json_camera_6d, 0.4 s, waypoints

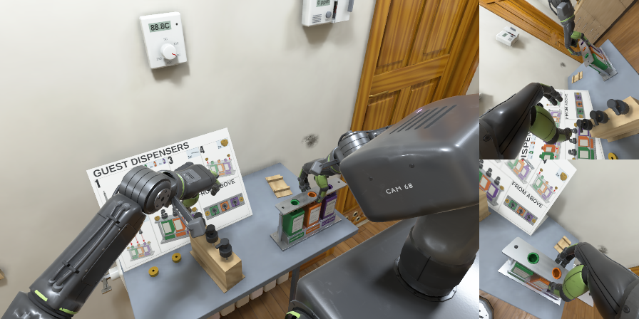R 209 98 845, 4 84 54, -50 -45 74, 37, tips 15 21 124, 24 73 125, 6 73 125, -10 43 56, -22 42 51. L -93 94 696, -10 50 86, -67 60 -43, 58, tips 15 -10 124, 24 -83 126, 6 -83 125, -10 -40 66, -21 -39 59. Base. Camera 1625, -4 -82 -58
{"right": {"position": [0.209, 0.098, 0.845], "rotation": [-0.867, 0.298, -0.400, -0.497, -0.453, 0.740], "gripper": 0.037, "thumb": [0.015, 0.021, 0.124], "index": [0.024, 0.073, 0.125], "middle": [0.006, 0.073, 0.125], "ring": [-0.010, 0.043, 0.056], "little": [-0.022, 0.042, 0.051]}, "left": {"position": [-0.093, 0.094, 0.696], "rotation": [0.735, 0.620, -0.275, -0.671, 0.603, -0.432], "gripper": 0.058, "thumb": [0.015, -0.010, 0.124], "index": [0.024, -0.083, 0.126], "middle": [0.006, -0.083, 0.125], "ring": [-0.010, -0.040, 0.066], "little": [-0.021, -0.039, 0.059]}, "base": [0.000, 0.000, 0.000]}

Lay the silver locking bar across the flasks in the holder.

{"right": {"position": [0.207, 0.097, 0.847], "rotation": [-0.866, 0.293, -0.404, -0.499, -0.484, 0.719], "gripper": 0.023, "thumb": [0.020, 0.063, 0.107], "index": [0.021, 0.050, 0.118], "middle": [0.005, 0.052, 0.117], "ring": [-0.010, 0.043, 0.055], "little": [-0.021, 0.041, 0.051]}, "left": {"position": [-0.094, 0.094, 0.697], "rotation": [0.735, 0.620, -0.276, -0.671, 0.603, -0.432], "gripper": 0.058, "thumb": [0.015, -0.010, 0.124], "index": [0.024, -0.083, 0.126], "middle": [0.006, -0.083, 0.125], "ring": [-0.010, -0.040, 0.066], "little": [-0.021, -0.040, 0.059]}, "base": [0.000, 0.000, 0.000]}
